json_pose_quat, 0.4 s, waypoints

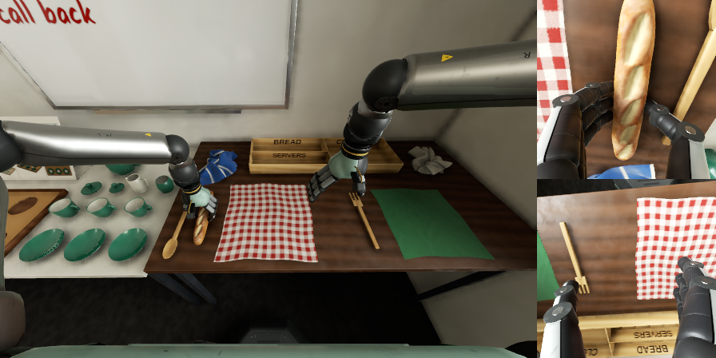R 477 -201 206, 0 1 -100, -1 100 1, 126, tips 0 -75 145, 23 74 147, 0 74 147, -23 74 147. L 522 250 23, 1 0 -100, -4 100 0, 36, tips 0 31 145, 23 -22 146, 0 -23 147, -23 -24 147. Base. Head 0 46. Camera 136 0 614, 69 0 -72, 0 -100 0
{"right": {"position": [0.477, -0.201, 0.206], "rotation": [0.002, 0.005, -1.000, -0.004], "gripper": 0.126, "thumb": [0.000, -0.075, 0.145], "index": [0.023, 0.074, 0.147], "middle": [0.000, 0.074, 0.147], "ring": [-0.023, 0.074, 0.147]}, "left": {"position": [0.522, 0.250, 0.023], "rotation": [0.003, -0.019, 1.000, 0.000], "gripper": 0.036, "thumb": [0.000, 0.031, 0.145], "index": [0.023, -0.022, 0.146], "middle": [0.000, -0.023, 0.147], "ring": [-0.023, -0.024, 0.147]}, "base": [0.000, 0.000, 0.000], "head": [0.000, 0.799]}

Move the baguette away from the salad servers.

{"right": {"rotation": [0.001, 0.005, -1.000, -0.004]}, "left": {"position": [0.521, 0.245, 0.058], "rotation": [0.002, -0.012, 1.000, 0.000], "gripper": 0.022, "thumb": [0.000, 0.019, 0.142], "index": [0.023, -0.017, 0.145], "middle": [0.000, -0.018, 0.145], "ring": [-0.023, -0.018, 0.145]}}
